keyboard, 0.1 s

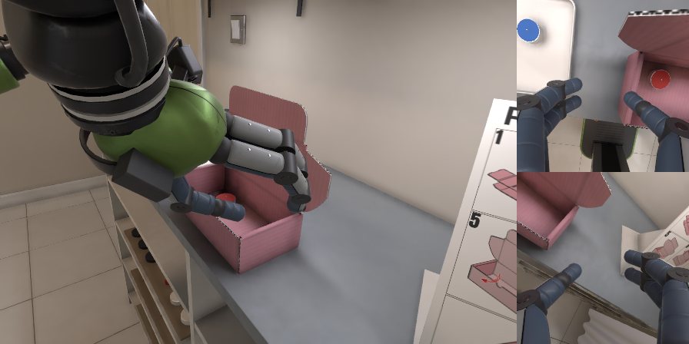R 9 140 239, 63 66 41, 78 -55 -30, 50, tips 0 -34 145, 12 33 147, -12 33 146. L -140 210 576, 23 96 18, 65 -1 -76, 49, tips 0 34 145, 12 -32 147, -12 -33 147. Base. Camera 313, 2 42 91, 100 -5 0

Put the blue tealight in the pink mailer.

L> a3 f2 w22 q1
